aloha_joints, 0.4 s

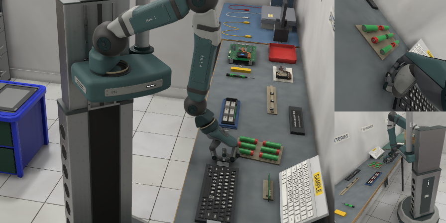R joints -44 53 132 -43 -9, 349 297 -3, 8 -5 -100, 62 79 1, 4, tips 18 33 106, 18 59 108, 6 44 66. Torso joints 724. Base. Camera 1456 -560 922, -77 43 -47, 47 88 4
[-0.776, 0.926, 2.306, -0.752, -0.162, 0.04, 0.018, 0.033, 0.106, 0.018, 0.059, 0.108, 0.006, 0.044, 0.066, 0.724, 0.000, 0.000, 0.000]

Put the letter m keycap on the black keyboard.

[-0.777, 0.915, 2.312, -0.747, -0.161, 0.00, 0.017, 0.035, 0.105, 0.018, 0.055, 0.106, 0.006, 0.045, 0.065, 0.724, 0.000, 0.000, 0.000]
